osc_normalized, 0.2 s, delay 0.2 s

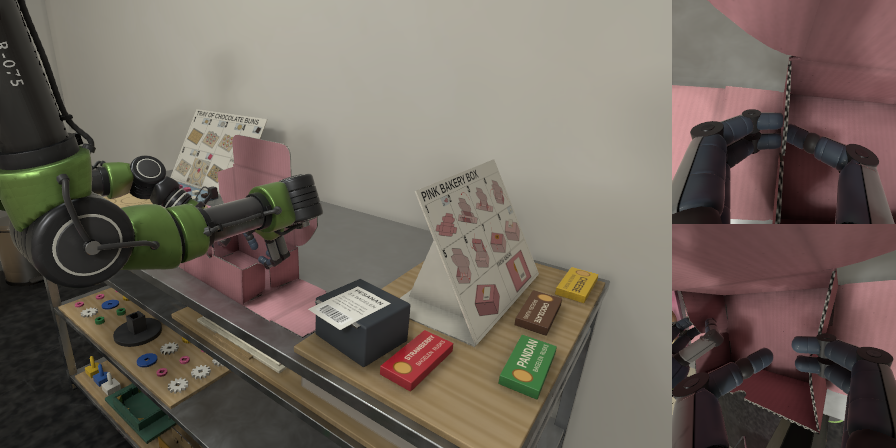R 505 -59 73, 20 43 -88, 11 -90 -42, 19, tips 0 -19 130, 12 16 129, -12 18 130. L 525 118 34, 60 1 -80, 2 -100 0, 0, tips 0 7 128, 12 -8 130, -12 -8 129. Base. Camera -11 -745 463, 69 63 -35, 68 -73 2

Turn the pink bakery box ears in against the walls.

[0.004, -0.001, -0.024, 0.000, 0.000, 0.000, 0.62, 0.000, 0.000, 0.000, 0.000, 0.000, 0.000, 0.000, 0.000, 0.000, -0.002, 0.000, 0.002, 0.000, 0.000, 0.000, 1.00, 0.000, 0.004, 0.009, 0.000, 0.007, -0.004, 0.000, 0.000, 0.000, 0.000, 0.000, 0.000]
